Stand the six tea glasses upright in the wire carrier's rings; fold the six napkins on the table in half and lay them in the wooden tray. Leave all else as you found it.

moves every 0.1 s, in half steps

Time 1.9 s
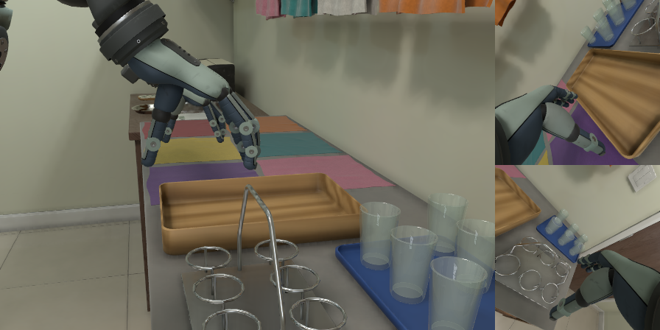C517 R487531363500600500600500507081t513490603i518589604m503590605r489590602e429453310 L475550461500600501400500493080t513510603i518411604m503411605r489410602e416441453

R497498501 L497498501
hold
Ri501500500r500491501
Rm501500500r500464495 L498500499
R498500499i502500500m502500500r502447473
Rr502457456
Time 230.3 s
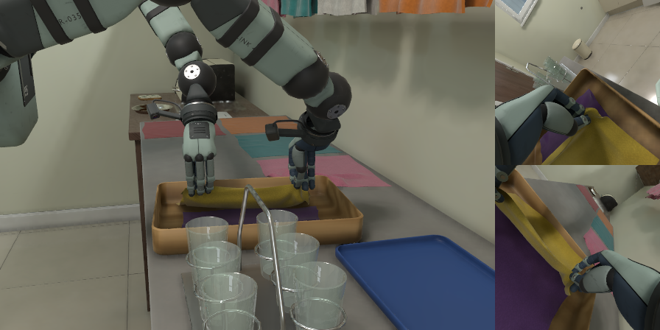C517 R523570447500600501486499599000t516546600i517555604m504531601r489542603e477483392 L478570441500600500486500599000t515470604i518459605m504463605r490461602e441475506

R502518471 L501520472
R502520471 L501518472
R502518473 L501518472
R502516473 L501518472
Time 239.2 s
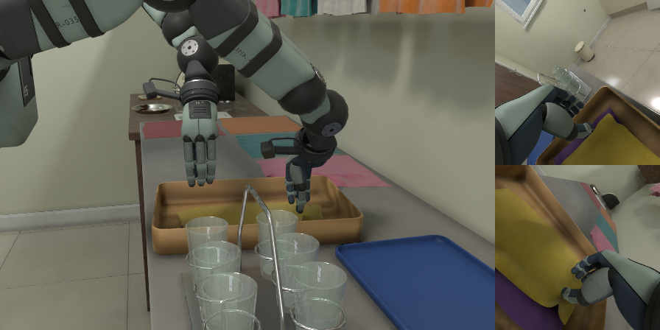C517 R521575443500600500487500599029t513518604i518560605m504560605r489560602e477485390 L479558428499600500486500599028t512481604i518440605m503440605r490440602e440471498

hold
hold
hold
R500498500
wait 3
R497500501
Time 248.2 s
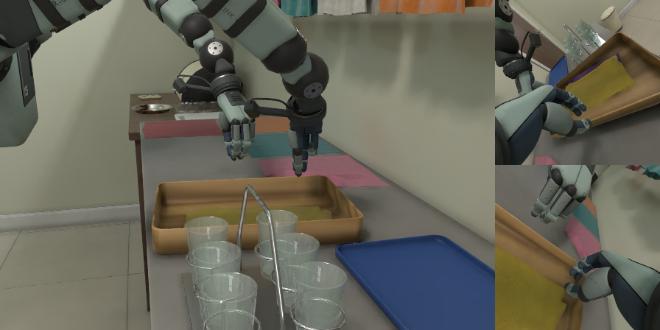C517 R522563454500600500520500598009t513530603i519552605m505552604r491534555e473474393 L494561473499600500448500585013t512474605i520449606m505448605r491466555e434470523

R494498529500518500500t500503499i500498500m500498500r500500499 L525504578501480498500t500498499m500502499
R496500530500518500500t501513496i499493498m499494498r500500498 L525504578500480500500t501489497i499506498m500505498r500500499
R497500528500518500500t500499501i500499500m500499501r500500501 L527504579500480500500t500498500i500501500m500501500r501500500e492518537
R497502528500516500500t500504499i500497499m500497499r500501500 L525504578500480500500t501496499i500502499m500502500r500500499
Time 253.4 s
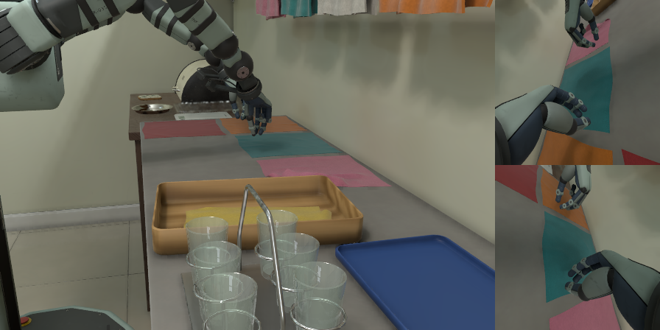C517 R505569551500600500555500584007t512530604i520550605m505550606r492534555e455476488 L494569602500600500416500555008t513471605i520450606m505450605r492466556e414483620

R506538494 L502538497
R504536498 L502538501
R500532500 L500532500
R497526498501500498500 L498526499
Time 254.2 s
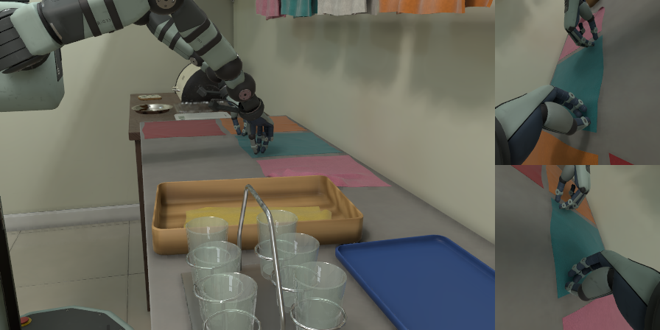C517 R506580550500600501555499584007t512530604i520550605m505550606r492534555e458484489 L495581602500600500417500555008t513471605i520450606m505450605r492466556e418490619

R498498499
hold
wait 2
R498500499
R498502499 L498500499
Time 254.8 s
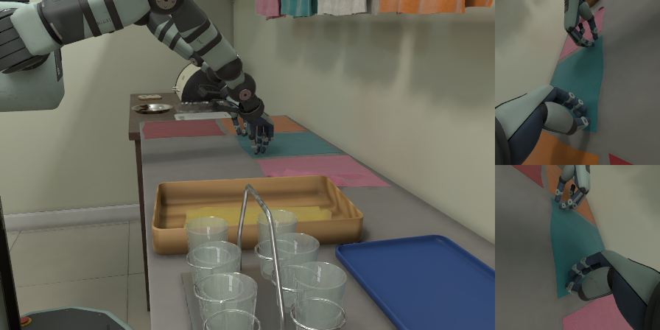C517 R506580550500600501555499584007t512530604i520550605m505550606r492534555e458485489 L495581601500600500417500555008t513471605i520450606m505450605r492466556e418490619

R498504499 L498502499
R498504499 L498504499
R498502499 L498504499
R498502499 L498504499
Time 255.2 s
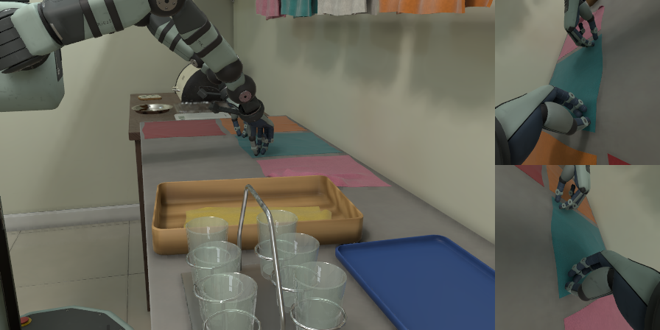C517 R506581550500600501555499584007t512530604i520550605m505550605r492534555e458485489 L495582601500600500417500555008t513471605i520450606m505450605r492466556e418491619

R498504499 L497504498
R497504498 L497504498
Rt500499501
L498506499
R498506499t501499501
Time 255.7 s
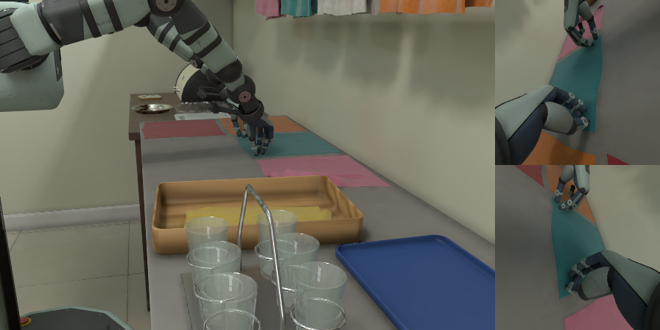C517 R506581550500600501555499584007t512530604i520549605m505549605r492534555e458486489 L495582601500600500417500555008t513471604i520450606m505450605r492466556e418492619

R498506499
hold
hold
R495506497t501498500 L496506500
R490504497 L489504498
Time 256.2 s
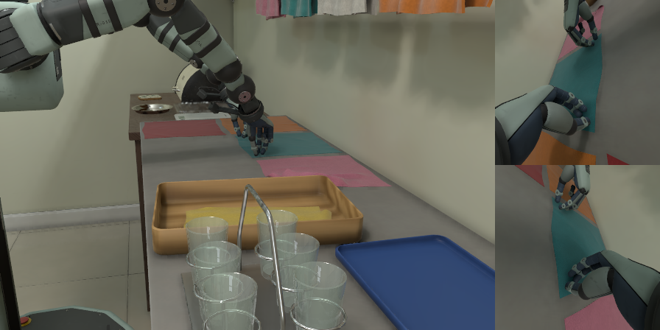C517 R506581550500600501555499584007t512530604i520550605m505550605r492534555e458486490 L495582601500600500417500555008t512470604i520450606m505450605r492466556e418492619

R484504495 L483504497
R475502494 L477504495
R469502493 L469504493t501502500
R466502491 L462502493
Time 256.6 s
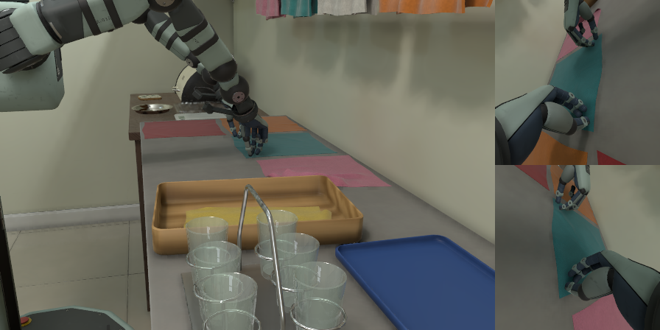C517 R502581549500600501555499584008t512529604i520550605m505550605r492534555e457483489 L491582600501600500417501555007t512470604i520450606m505450605r492466556e417489621

R461502491 L459502494
R461502491t501498501 L460502492t501502500i500501499
R461502491m501500500 L460502492t501502501
R461502491 L462502493
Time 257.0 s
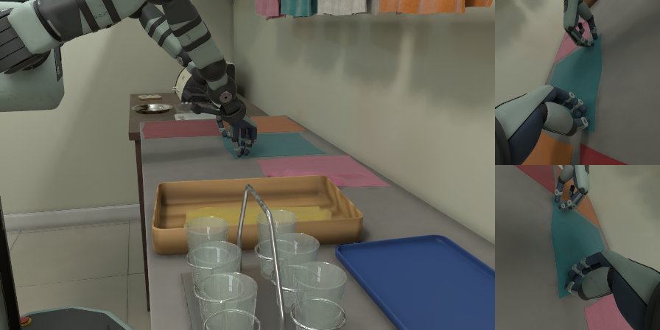C517 R494581548500600501555499584007t512530604i520550605m506550605r492534555e456480487 L483582599500600500417500555007t513470604i520451605m505450605r492466556e413485623

R461504491t502497501 L462502493t501499500i499501500m500502500r500500499
R461504491 L462502493t501493498i499504499m500504498r500500498
R461504491497500501500m499500500 L462502493502498501500t500502501i500499501m499500500r500501500
R460504492 L462502493m500498501r500500501
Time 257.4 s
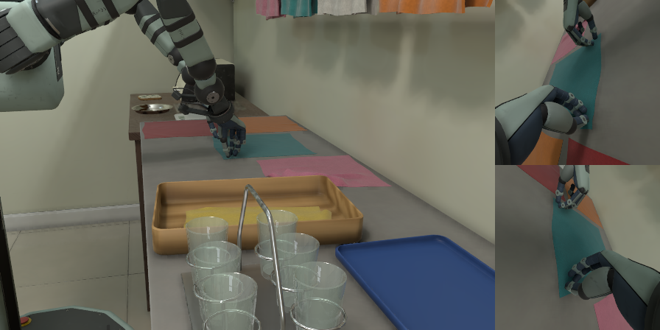C517 R487581546501600500555500584007t513530604i520550605m505550605r492534555e455477486 L476582597500600501416500554003t513468604i520452605m505452604r492467555e410482625

R459504491 L460502492r500500501
R459502491t501496501 L460504492499500502500t500504501
R461502491 L462504493t500504501
R461504491 L462504493t501505501
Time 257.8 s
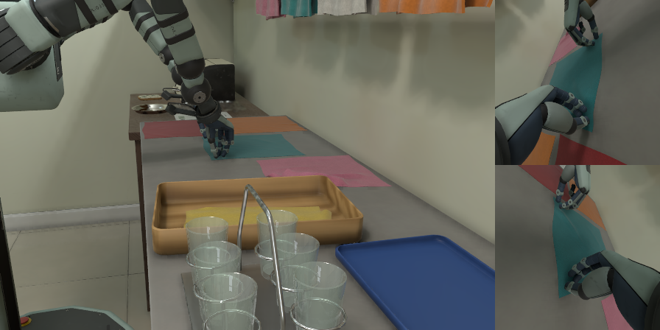C517 R479581544501600500555500584007t513530605i520550605m505550605r492534555e454474486 L468582596500600500416500554006t512469604i520451605m505450605r492466556e407480627

R461502491 L460502492
R460502489t502496501 L459504494i501499500
R461502491 L461504495t501505501
R461502491t502495500 L462504493
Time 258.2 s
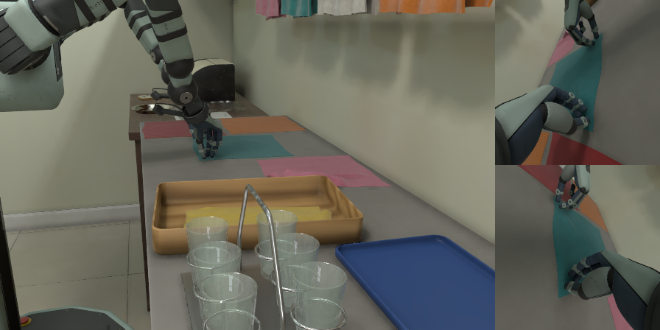C517 R472581543500600500555500584008t513529605i520550605m505550605r492534555e453472486 L461582594500600500416500554007t512470604i520450605m505450605r492466556e404478629

R460502492 L460502492i500499500
R460502492t501496500 L460504492t501505501
R461502491t500497501 L462504493i499500500
R461502491t499499500i500499500m500499500 L461502495t501505501
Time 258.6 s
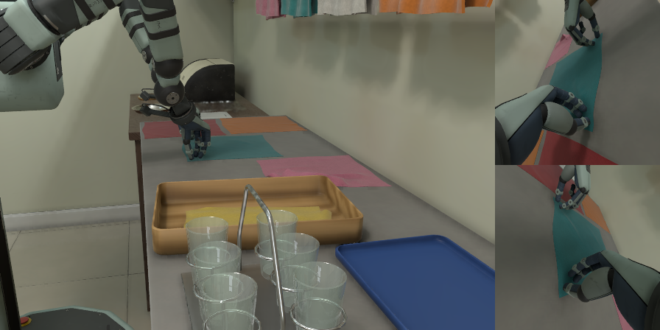C517 R464581541500600500555500584011t514526605i520550605m505550605r492534555e452471486 L453582593500600500416500554008t512471604i520450605m505450605r492466556e401477631

R460502492t499507498i499496499m500496498r500500499 L461502495m500500499
R460502492t500513496i499493498m500494497r500500497 L462502493
R461502491t501513496m500494498 L462502493
R463502492t499497502i500503501m500504502r500500501 L462502493m500500501
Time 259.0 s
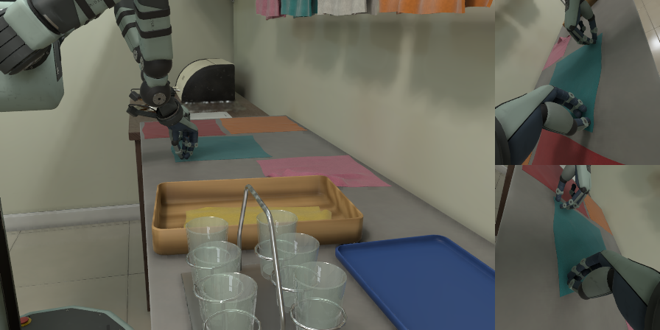C517 R457582540500600500555500584000t514537602i520545604m505544603r492534553e451470487 L446582591500600500416500555008t513471604i520450605m505450604r492466556e397476633

R467502492r500500503 L465502493m500500501
R469502493i501505501 L469502493
R474504493i501504500 L474502496
R480504495t500497500i501503500 L480502497
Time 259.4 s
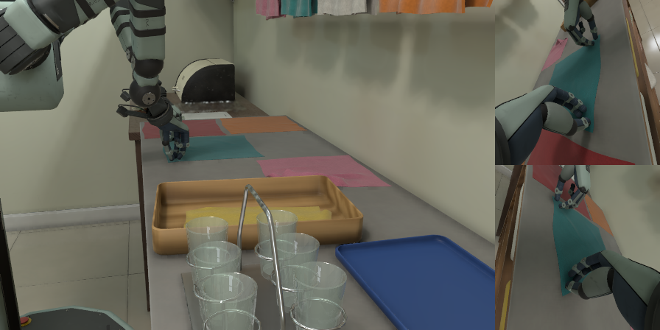C517 R452581539501600500555500584006t512531604i520550605m505550605r492534556e451470489 L440582590500600500416500555009t512472604i520450605m505450605r492466556e395475635

R486504496 L488502497
Lt501503501
Rt501497501m501500500
Ri500500501
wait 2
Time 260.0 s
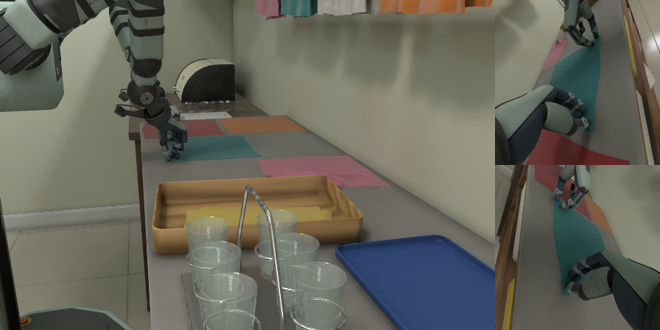C517 R451581539501600500555500584009t513529605i520551606m506550605r492534556e451469489 L439582590500600500416500555009t512472605i520450605m505450605r492466556e394475635

R495494497t500494500i500504500m500504500 L496494500t501507501i500497500m500496500
R497484498t500489500i500509500m499507500 L496482500t501511501i500493500m500493500
R501470503499498502500t500489499i500511499m499510500 L499466497t501512500i500490500m500490500
R508462507499494502500t500490500i500510500m500511500 L500458496500502500500t500509499i500489500m500489500
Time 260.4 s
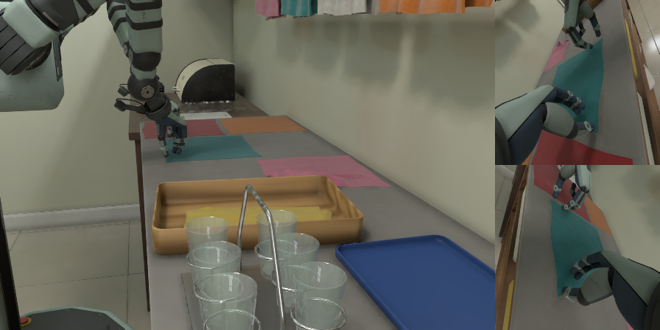C517 R451577539499600499554501584028t513518604i520560605m505558605r492534556e449466488 L439577590500600500416500555028t513483605i520442605m505442605r492466556e392472634

R527466517500486500500t500493500i500508500m500509500 L501464491500510500500t499506499i500491500m500490500
R548476529502476501500i500504500 L501474487500516500500m500494500
R558486535502472501500 L503484483500518500500
R559490538500472500500m500501500 L503490483500520500500
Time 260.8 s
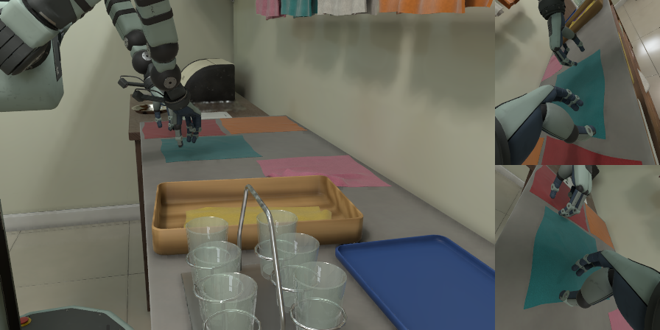C517 R459573545499600500541501591039t513513605i520565605m505565605r492534556e448464484 L440573587500600500422500562039t513487604i520435605m505434605r492466556e390468632

R556490539500470500500 L503490483500520500500
R556490539500470500500 L500490484500520500500
R556492539500472500500 L501492479500522500500
R555494540502472501500 L503494476500524500500
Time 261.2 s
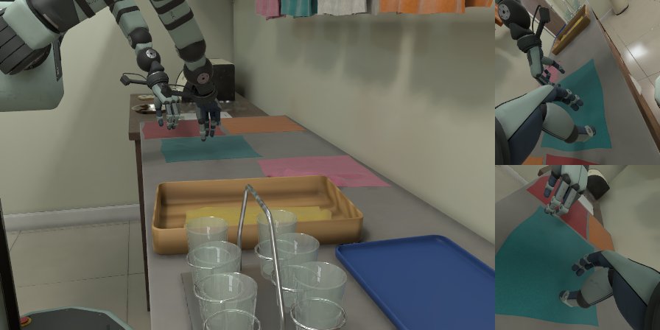C517 R473571555499600499517501598040t513513605i520565605m505566605r492534556e451469487 L441571583499600500434500575040t513487604i520435605m505434605r492466556e392467630

R551496543502472501500 L503496472500526500500
R548498544501474498500 L504498467500528500500
R544500543501476498500 L504502463501530498500
R540504543500478500500 L505502461500532500500
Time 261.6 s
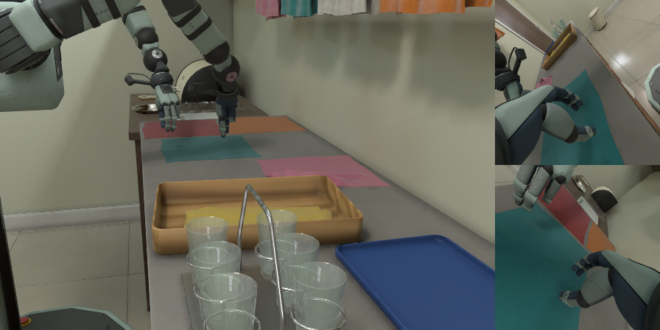C517 R484571564499600499498501600040t513513605i520565605m505566605r492534556e454477494 L442571576500600500452500588040t513487604i520435605m505434605r492466556e398467626

R538504542500480500500 L505504461500532500500
R536504541501480498500 L505504461500530500500
R530502535501482498500 L503502464500526500500
R526502527500486500500 L503502472500522500500
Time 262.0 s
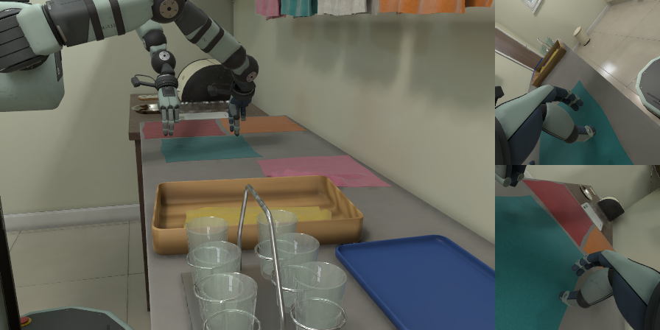C517 R491572573499600499484501599040t513513605i520565605m505566605r492534556e456488502 L444572569499600500472500596040t513487604i520435605m505434605r492466556e405468621

R518500520502490501500 L502502478500518500500
R512500514503492499500 L500500484500512500500
R506500506501496498500 L498500492500506500500
hold
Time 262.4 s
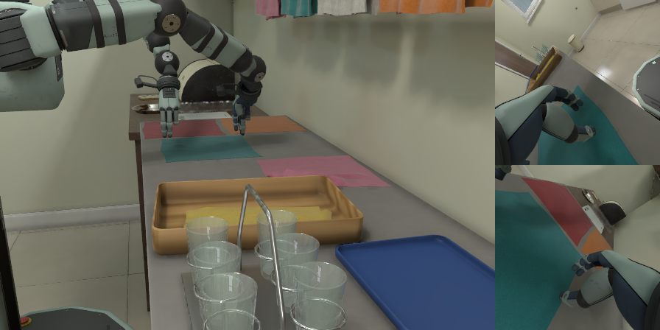C517 R494573576499600500479500598040t513513605i520565605m505566605r492534556e456495505 L444572567499600500479500598040t513487604i520435605m505434605r492466556e407468618

L498498499
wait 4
R498498496 L498500499
hold
L499500497
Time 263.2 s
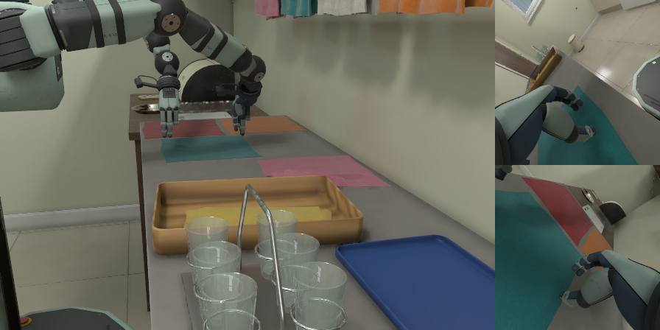C517 R494573575499600500479500598040t513513605i520565605m505566605r492534556e456495505 L444572567499600500479500598040t513487604i520435605m505434605r492466556e408468618

hold
hold
R497504498 L498504499
R497510498 L501510498
R498516499 L501518498
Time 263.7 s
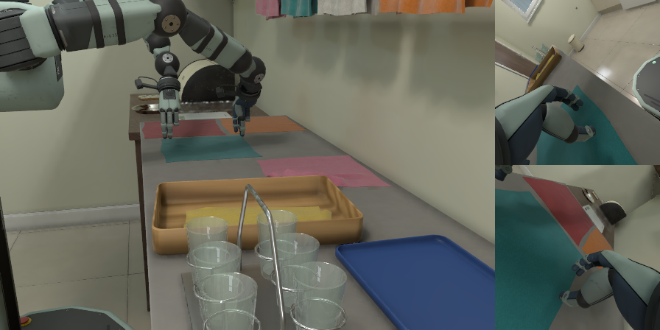C517 R494574575499600500479500598040t513513605i520565605m505566605r492534556e456496505 L444573566499600500479500598040t513487604i520435605m505434605r492466556e408469618

R498520499 L502524497499500497500
R497522498 L500526496
R496522500 L500524496
R497518498 L502518497
